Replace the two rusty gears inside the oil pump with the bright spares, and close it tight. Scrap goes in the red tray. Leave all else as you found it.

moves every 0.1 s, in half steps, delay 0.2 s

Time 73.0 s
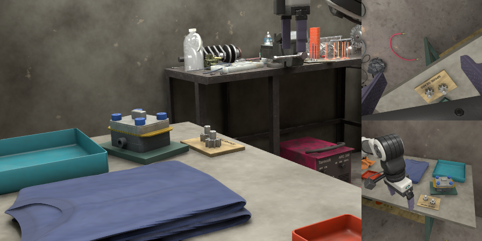C513 R570524541500600499506499400110e576491455

hold
B501498500
B504494500
B509489500
B514483500
B518478500
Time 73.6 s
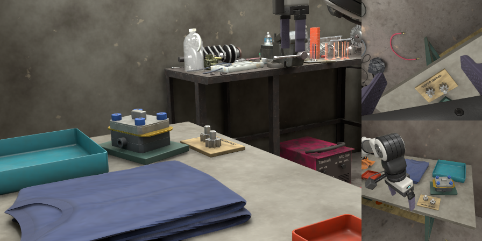C513 R569524543500600499506499400110e575491456

B522473500
B525469500
B528465500
B530462500
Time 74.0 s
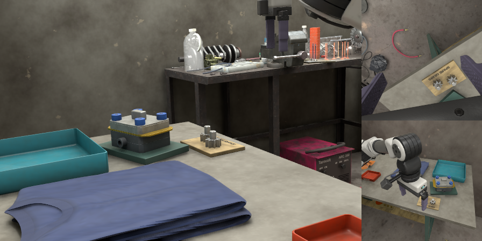C513 R560524552500600499506499400110e567491464

B532459500
B533458500
B534458500
B534458500
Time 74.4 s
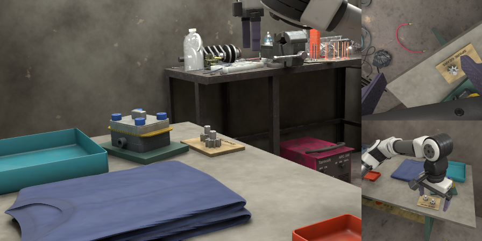C513 R545524568500600499506499400110e553491480

B533458500
B531460500
B530463500
B527466500
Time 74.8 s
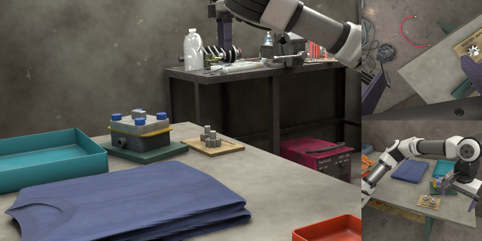C513 R529524585500600499506499400110e538491497

B524469500
B521473500
B518478500
B513484500
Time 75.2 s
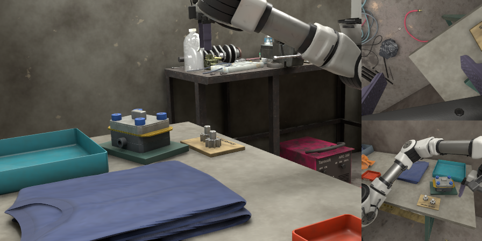C513 R517524599500600499506499400110e525491511

B508489500
B504495500
hold
hold
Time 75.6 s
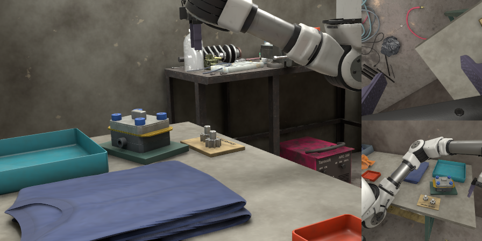C513 R512524605500600499506499400110e518491519

hold
hold
hold
hold
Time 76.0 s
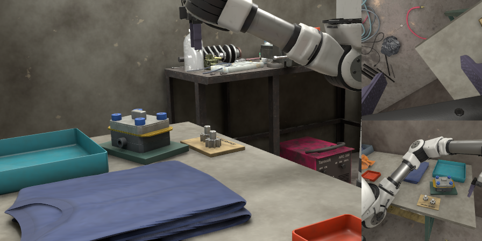C513 R512524605500600499506499400110e518491519

R492504476500506500460
R483510452500514500460
R473516426500520500460
R469520411500524500500
R466520405500526500500
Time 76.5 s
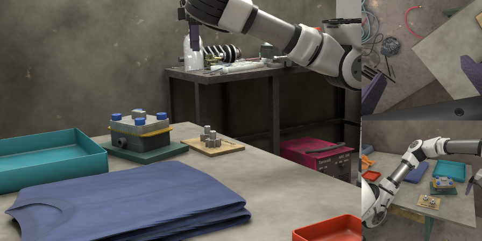C513 R510525600500600499501499400110e517493514

R465520402500528500460
R465522402500528500460e521518414
R467522403500528500466e533504414
R467520403497526501500e533510422
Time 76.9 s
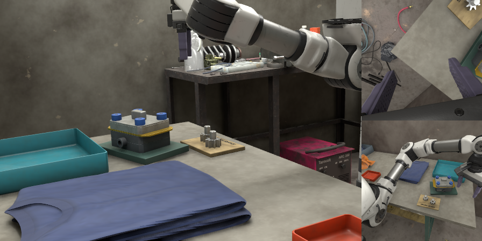C513 R503529580500600500482500402070e518500496

R467520403497526501500e540504426
R464520404500528500500e541508429
R465520402500528500500e535524434
R466522405500528500500e537516441
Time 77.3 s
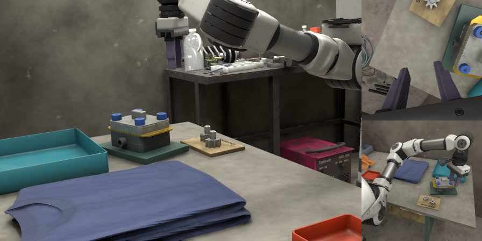C513 R495534559500600500463500407036e525502478

R468520409499526502500e542502449
R473516424499520502500e535504460
R480512442500516500500
R489506469
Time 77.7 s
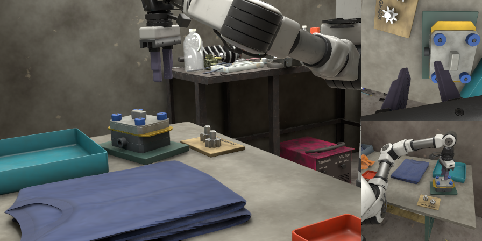C513 R488538539500600500444500417036e534505465

hold
hold
hold
R503520499499504502500
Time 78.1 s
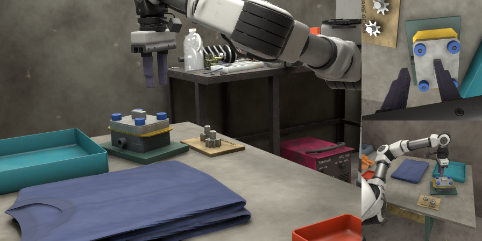C513 R485540531500600501439501421036e537507461

R503538499499506502500
R504548498500506500500
R506552499501506498500
R506552499500508500500
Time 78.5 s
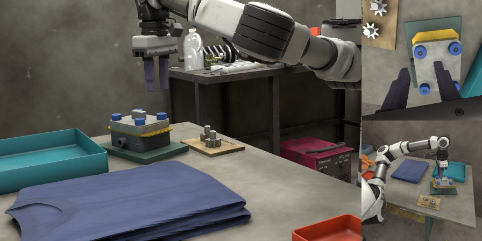C513 R485544531500600500437500422036e537509460

R506550499500508500500
R503544499
R501536498
R500520500
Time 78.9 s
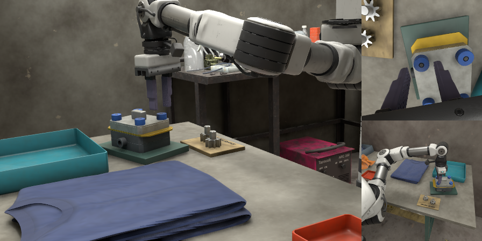C513 R487555531500600500433500426036e537515458

hold
hold
R500500500500500500464
hold
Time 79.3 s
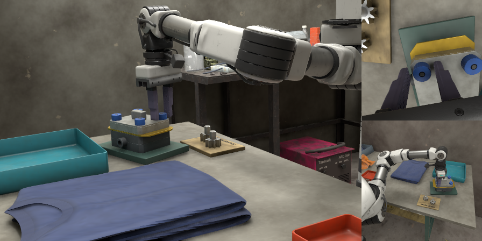C513 R487560531500600500432500426036e537517457

hold
hold
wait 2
R500500500500492500500
R500498500500456500500
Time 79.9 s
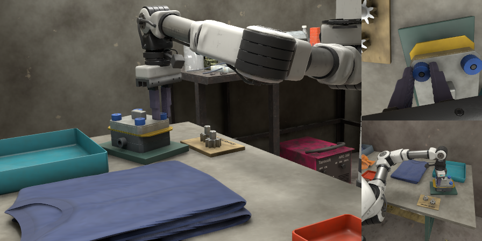C513 R487560530500600500433500426024e537517457

R500498500500414500500
R500498500500394500500
R502498501501390498500
R502498501501390498500
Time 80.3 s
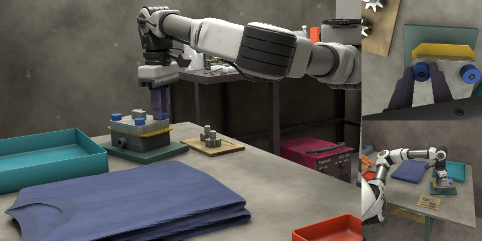C513 R487560530500600500459500409024e538515457

R502498501503392499500
R502498501503392499500
R501498503503390499500e511462505
R501498503503390499500
